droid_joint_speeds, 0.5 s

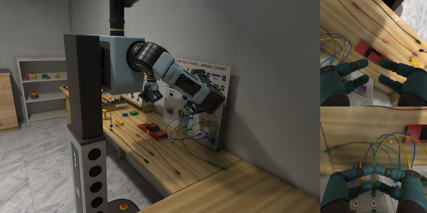R joints 50 35 -61 105 59 -100 -31, 441 -130 192, 0 0 -100, 0 100 0, 0, tips 19 -6 110, 19 7 110, -19 10 109, -19 -9 109. L joints 58 41 -78 133 66 -98 32, 307 94 217, 0 0 -100, -57 82 0, 19, tips 19 18 109, 19 -17 109, -19 -17 109, -19 17 109. Torso joints 758. Base. Camera -366 -887 593, 57 76 -31, 81 -59 5

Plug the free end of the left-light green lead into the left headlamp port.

[0.04, -0.05, 0.00, -0.12, -0.03, 0.04, -0.06, 1.00, 0.000, 0.000, 0.000, 0.000, 0.000, 0.000, 0.000, 0.000, 0.000, 0.000, 0.000, 0.000, 0.00, 0.00, 0.00, 0.00, 0.00, 0.00, 0.00, 0.83, 0.000, 0.000, 0.000, 0.000, 0.000, 0.000, 0.000, 0.000, 0.000, 0.000, 0.000, 0.000, 0.000, 0.000, 0.000, 0.000]
